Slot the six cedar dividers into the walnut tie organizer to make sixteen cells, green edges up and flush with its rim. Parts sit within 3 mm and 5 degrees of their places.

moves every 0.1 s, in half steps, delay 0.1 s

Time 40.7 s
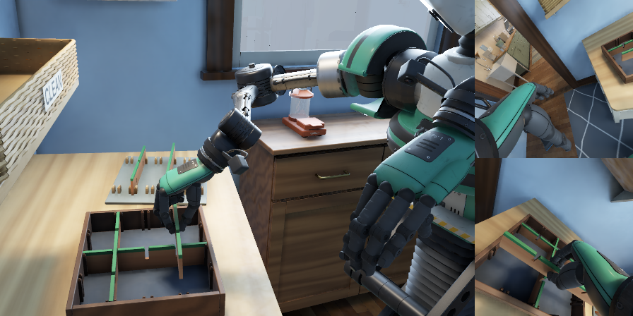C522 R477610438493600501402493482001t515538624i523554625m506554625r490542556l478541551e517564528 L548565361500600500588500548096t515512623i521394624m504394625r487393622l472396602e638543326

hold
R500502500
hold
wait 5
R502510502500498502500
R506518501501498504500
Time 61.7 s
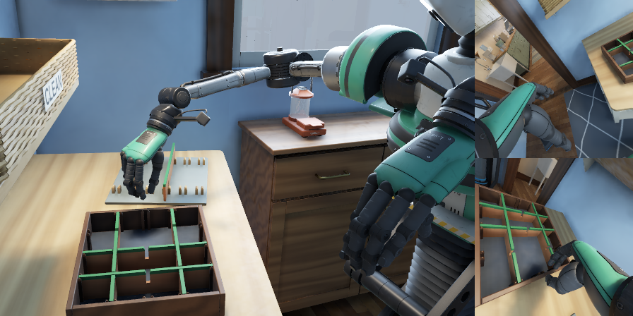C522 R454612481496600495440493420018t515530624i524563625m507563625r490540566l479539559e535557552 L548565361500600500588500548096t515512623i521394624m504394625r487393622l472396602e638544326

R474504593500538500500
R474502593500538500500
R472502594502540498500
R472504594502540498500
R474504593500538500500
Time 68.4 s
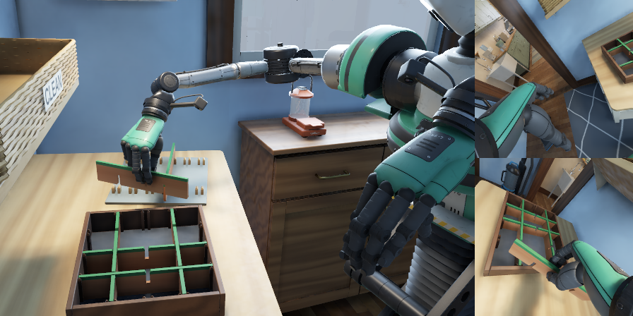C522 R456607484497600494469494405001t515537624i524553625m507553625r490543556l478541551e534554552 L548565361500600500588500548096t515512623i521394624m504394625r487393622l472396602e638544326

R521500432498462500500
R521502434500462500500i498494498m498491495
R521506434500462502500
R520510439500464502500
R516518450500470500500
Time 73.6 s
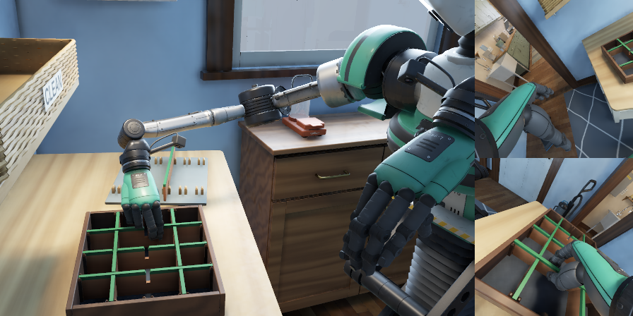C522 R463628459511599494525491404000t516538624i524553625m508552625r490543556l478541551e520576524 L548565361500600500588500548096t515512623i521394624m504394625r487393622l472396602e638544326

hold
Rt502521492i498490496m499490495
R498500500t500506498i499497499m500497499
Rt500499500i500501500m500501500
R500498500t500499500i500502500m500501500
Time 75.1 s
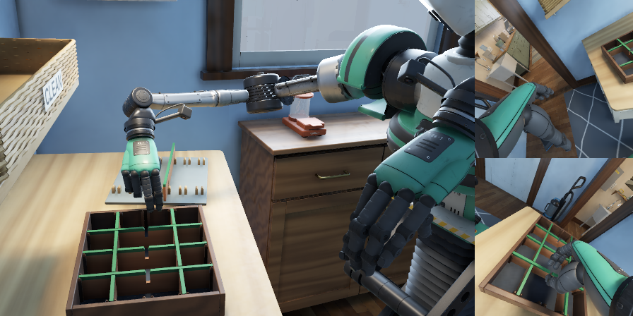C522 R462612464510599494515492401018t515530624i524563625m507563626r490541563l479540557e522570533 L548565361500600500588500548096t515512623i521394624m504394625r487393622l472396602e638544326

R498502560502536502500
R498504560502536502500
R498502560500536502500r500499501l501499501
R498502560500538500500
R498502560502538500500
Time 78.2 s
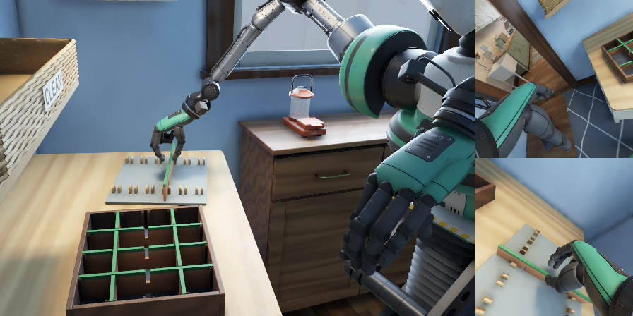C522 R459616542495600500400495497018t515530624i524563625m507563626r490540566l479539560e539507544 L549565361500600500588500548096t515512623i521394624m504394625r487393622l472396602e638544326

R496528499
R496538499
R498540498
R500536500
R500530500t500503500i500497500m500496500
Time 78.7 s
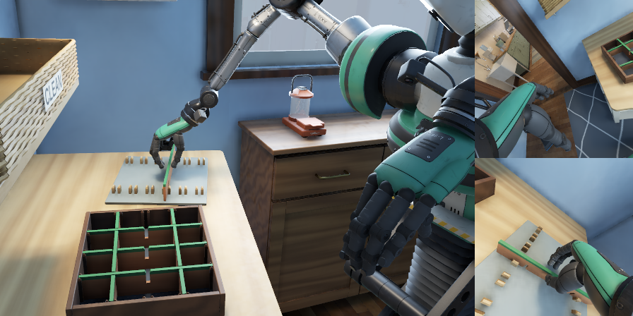C522 R458623542495600500400495497018t515530624i524563625m507563626r490540566l479539560e536511543 L548565361500600500588500548096t515512623i521394624m504394625r487393622l472396602e638544326

R500522500t500505500i500495500m500494500
R500514498i500495500m500494500
R500508498t500505500i500494500m500494500
Rt500504500i500494500m500494500
Rt500504500i500494500m500494500
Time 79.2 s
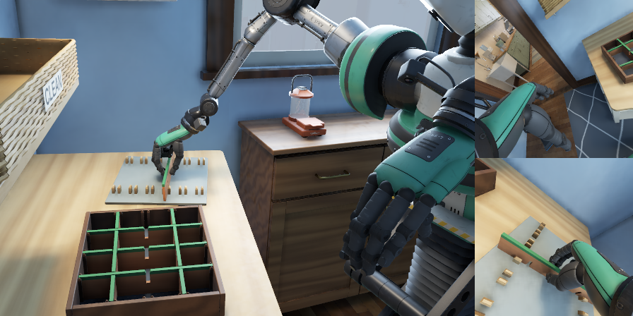C522 R458627542495600500400495496008t515535624i524558626m507557626r490540566l479539560e534514543 L548565361500600500588500548096t515512623i521394624m504394625r487393622l472396602e638544326

Rt500503499i499498499m499498499
Rt501510496i498497498m499496497r500501498l500501498
Rt501517494i498495497m499494496r500500497l501500497
Rt502517493i498493497m500492495r500500497l501500497
Ri499492497r500500497l501500497
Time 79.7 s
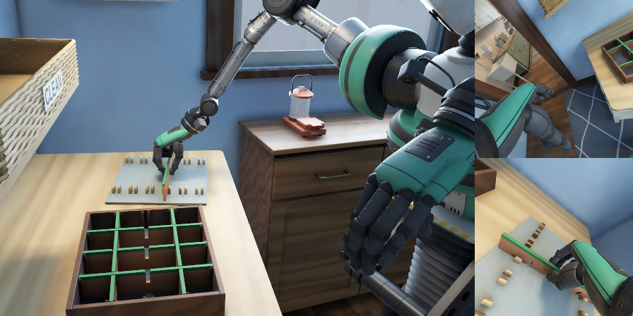C522 R458627542495600500400495496002t515537624i523554625m506554626r490540565l479539559e534514543 L548565361500600500588500548096t515512623i521394624m504394625r487393622l472396602e638544326

Rt502516494m499491496r500500497
R500502498r500500497l500500498
Rr500500497l500500498
hold
Rr500501497l500501498
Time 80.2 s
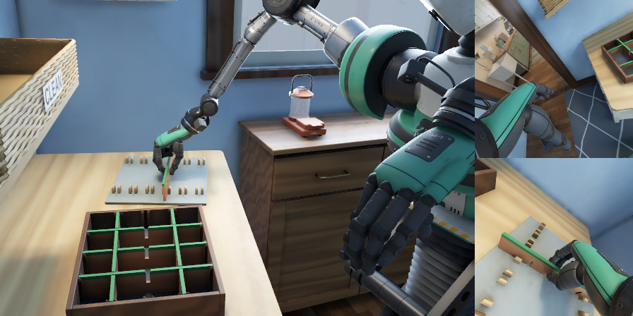C522 R458627542495600500400495497001t515538624i524553625m506554626r490540560l479539554e534514543 L548565361500600500588500548096t515512623i521394624m504394625r487393622l472396602e638544326

hold
R500498500
R500492500r500501499l500501499
R500472498
R500446498
R500426498t501516494r500501499l500501499
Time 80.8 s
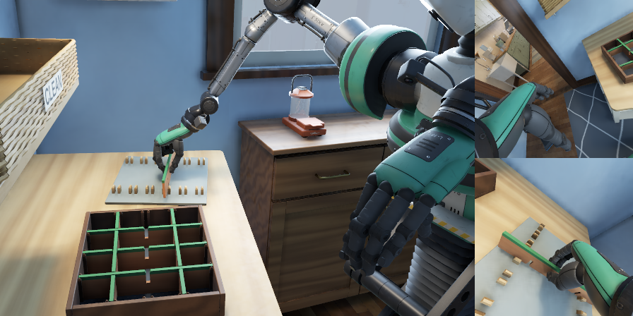C522 R458626542495600500400495497001t515538624i524553625m506554626r490541557l478541552e535512543 L548565361500600500588500548096t515512623i521394624m504394625r487393622l472396602e638544326

R499420494
R500434482
R501460465
R502482442500498500500
R502496422500496500500
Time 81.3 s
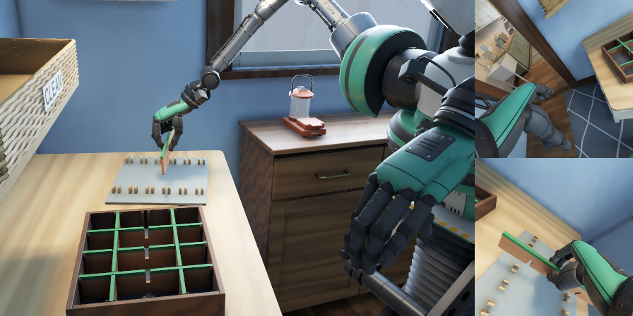C522 R458607539495600500400495497001t515538624i524553625m506553626r490542556l478542551e542501540 L549564361500600500588500548096t515512623i521394624m504394625r487393622l472396602e638544326

R504502409500496500500e475464421
R505504405500496500500e477468419
R505504405500496500500e487476439
R501502428498496500500e498486472
R501504465e505492495
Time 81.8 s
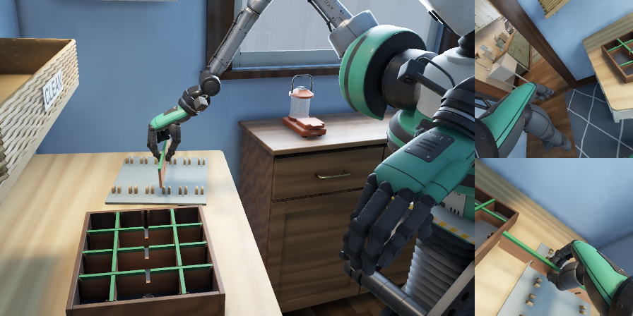C522 R459607516494600500400494493001t515538624i524553625m506553626r490542556l478542551e534494521 L548564361500600500588500548096t515512623i521394624m504394625r487393622l472396602e638544326

Re509494502
hold
hold
hold
R500500500500498498500
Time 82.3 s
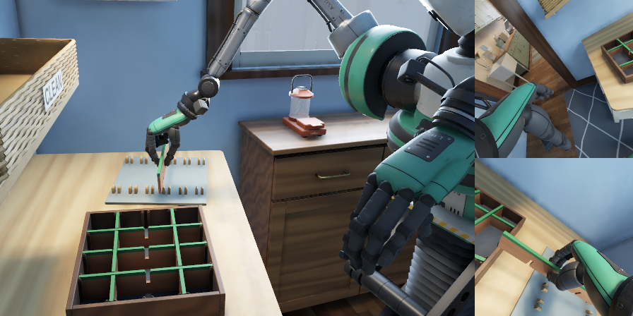C522 R459607512494600499400494492001t515538624i524553625m506553626r490542556l478542551e534494520 L548565361500600500588500548096t515512623i521394624m504394625r487393622l472396602e638544326

R500498500501496494500
R498496498501494484500
R493494497501490473500
R494492499501488467500e503510526
R494490499501488467500e503516532
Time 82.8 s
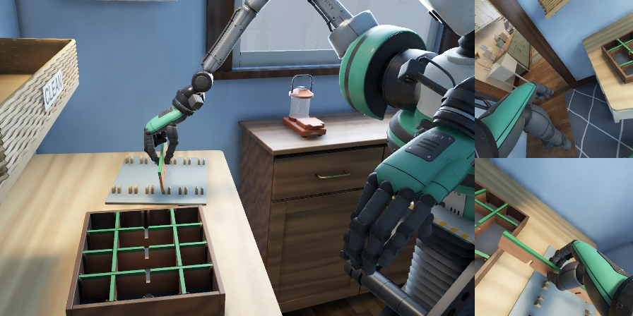C522 R459606512505600499401505488001t515538624i524553625m506553626r490542556l478542551e534495522 L549565361500600500588500548096t515512623i521394624m504394625r487393622l472396602e638544326

R498492498503492475500e501514524
R500496490501494485500
R501500473
R502504453500498500500e497492484
R503508428502498500500e493492475
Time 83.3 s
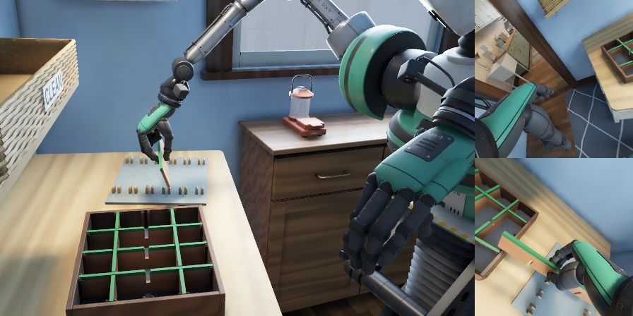C522 R459604509523597501405523481001t515538624i524553625m506553626r490542556l478542551e533498526 L548564362500600500588500548096t515512623i521394624m504394625r487393622l472396602e638544326

R504508409502496502500e489492468
R504508399500496502500e485492458
R505508395500496502500e485494456
R504508393500496502500e485498456
R506510392501496504500e485506466
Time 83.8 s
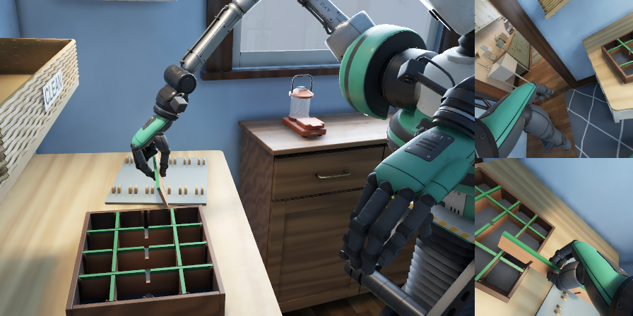C522 R460605487523597503405523479001t515538624i524553625m506553626r490542556l478542551e528497517 L548564361500600500588500548096t515512623i521394624m504394625r487393622l472396602e638543326

R506510392498498511500e483512479
R507512394499502515500e483516485
R507514394498504519500e478522484
R509516394498504521500e476528481
R507514396497502523500e473534479
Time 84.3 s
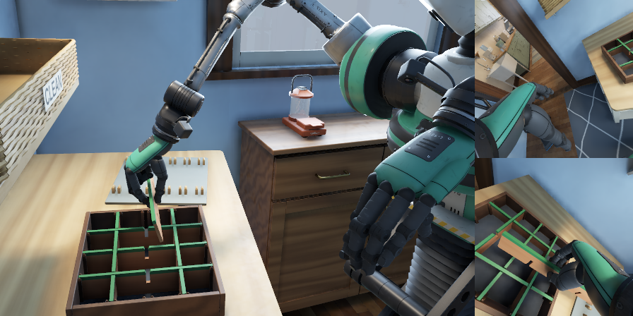C522 R461608459514599504403514478001t515538624i524553625m506553626r490542556l478542551e522502508 L548565361500600500588500548096t515512623i521394624m504394625r487393622l472396602e638544326

R506514403497502523500e471540479
R506514419496504521500e476536481
R504512440496504519500e481532486
R503508465497502513500e487526497
R502506481497502507500e493516506
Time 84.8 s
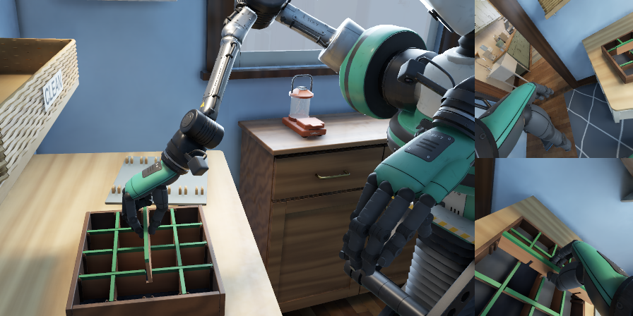C522 R462611436496600502402496481001t515538624i524553625m506553626r490542556l478542551e515512502 L548565361500600500588500548096t515512623i521394624m504394625r487393622l472396602e638544326

hold
hold
hold
Rt501516495i497492497m500491495r499501499
hold
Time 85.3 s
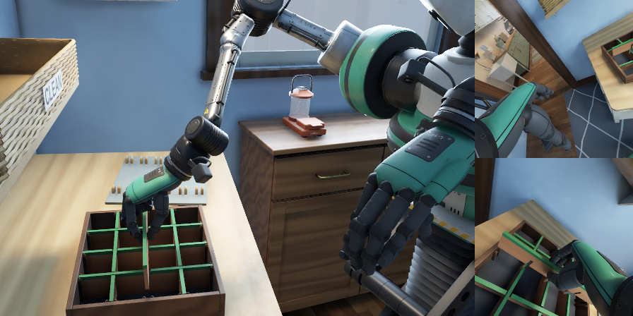C522 R462611434493600501402493482001t515538624i524553625m506553626r490542556l478542551e514515502 L548565361500600500588500548096t515512623i521394624m504394625r487393622l472396602e638544326

hold
hold
R502502502
hold
R500502502
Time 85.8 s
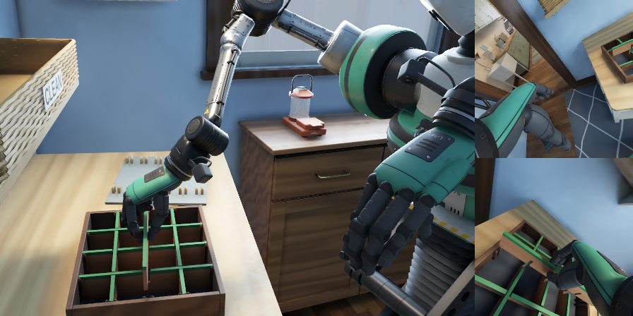C522 R462612434493600501402493482001t515537624i523554625m507553625r490543556l478542551e514515502 L548565361500600500588500548096t515512623i521394624m504394625r487393622l472396602e638544326

hold
hold
R500504500500498502500
R502508498500496502500e499506513
R502510498498496502500e496514519
R500510500e496516519
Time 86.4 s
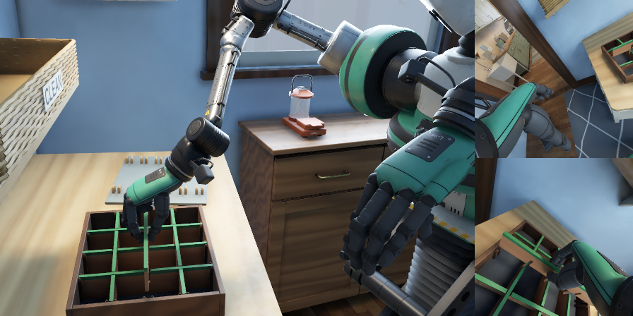C522 R462612434492600501402492480001t515537624i523554625m507553625r490543556l478542551e513516503 L549565361500600500588500548096t515512623i521394624m504394625r487393622l472396602e638544326

R500512500498498500500e497512517
R502516500e497514513
R500516498t501516494i499493497e496516509
R500518500e496516511
R500518500
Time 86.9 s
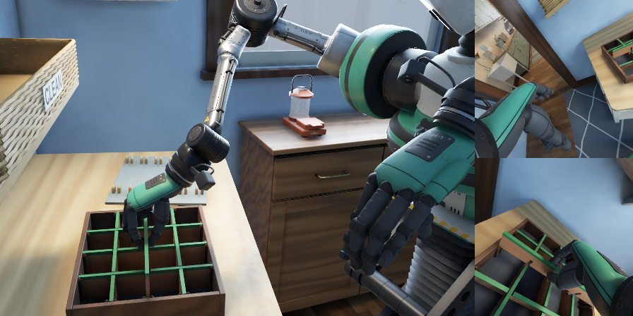C522 R462615434492600500403492479001t515537624i523553625m507553625r490543556l478542551e512521506 L549565361500600500588500548096t515512623i521394624m504394625r487393622l472396602e638543326

R500518500
hold
R502506500
hold
hold
Rt501519492i498492497m498490494
